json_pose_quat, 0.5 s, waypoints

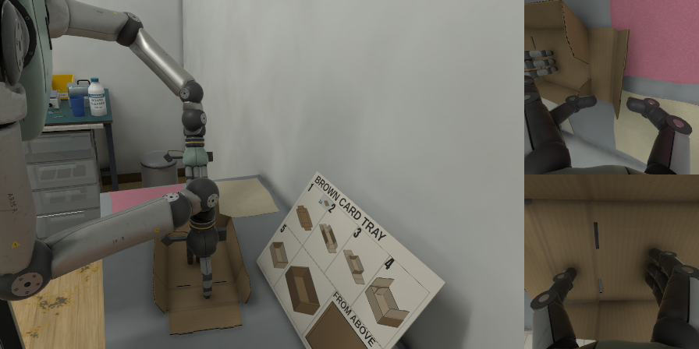R 398 -104 19, 1 1 -100, 11 99 1, 105, tips 0 -63 145, 23 60 146, 0 60 147, -23 60 147. L 458 178 85, -8 -41 -91, 19 89 -42, 39, tips 0 30 129, 23 -103 129, 0 -28 130, -23 -101 131. Base. Camera 202 -793 670, 39 80 -45, 91 -41 8
{"right": {"position": [0.398, -0.104, 0.019], "rotation": [0.005, 0.056, 0.998, 0.003], "gripper": 0.105, "thumb": [0.000, -0.063, 0.145], "index": [0.023, 0.060, 0.146], "middle": [0.000, 0.060, 0.147], "ring": [-0.023, 0.060, 0.147]}, "left": {"position": [0.458, 0.178, 0.085], "rotation": [0.018, -0.102, -0.972, 0.212], "gripper": 0.039, "thumb": [0.000, 0.030, 0.129], "index": [0.023, -0.103, 0.129], "middle": [0.000, -0.028, 0.130], "ring": [-0.023, -0.101, 0.131]}, "base": [0.000, 0.000, 0.000]}

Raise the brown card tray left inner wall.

{"right": {"position": [0.392, -0.105, 0.001], "rotation": [0.005, 0.050, 0.999, -0.002], "gripper": 0.090, "thumb": [0.000, -0.054, 0.147], "index": [0.023, 0.055, 0.149], "middle": [0.000, 0.059, 0.147], "ring": [-0.023, 0.061, 0.147]}, "left": {"position": [0.458, 0.177, 0.083], "rotation": [0.018, -0.102, -0.972, 0.211], "thumb": [0.000, 0.029, 0.129], "ring": [-0.023, -0.103, 0.129]}}
